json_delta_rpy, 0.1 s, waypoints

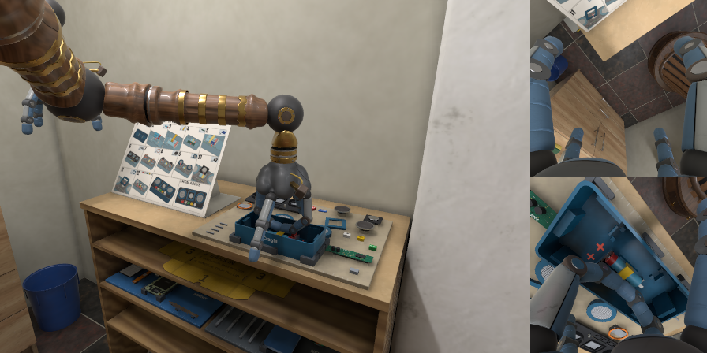R 592 -350 29, 1 0 -100, 19 98 0, 0, tips 0 -6 158, 133 0 168, 0 7 158, -132 0 169. L 610 296 261, 0 0 -100, 0 -100 0, 195, tips 0 110 179, 110 0 179, 0 -110 179, -110 0 179. Camera -52 -509 373, 91 29 -29, 30 -95 1

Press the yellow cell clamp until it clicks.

{"right": {"position": {"x": -1.3, "y": -2.7, "z": 4.0}, "grip": 0.07, "thumb": {"thumb_x": 0.0, "thumb_y": -9.4, "thumb_z": 4.6}, "index": {"index_x": 12.5, "index_y": 0.0, "index_z": -10.1}, "middle": {"middle_x": 0.0, "middle_y": 9.0, "middle_z": 5.0}, "ring": {"ring_x": -11.4, "ring_y": 0.0, "ring_z": -9.1}}, "left": {"position": {"x": 0.1, "y": -0.1, "z": 0.0}, "rotation": {"roll": 0.1, "pitch": -0.1, "yaw": 0.0}}}
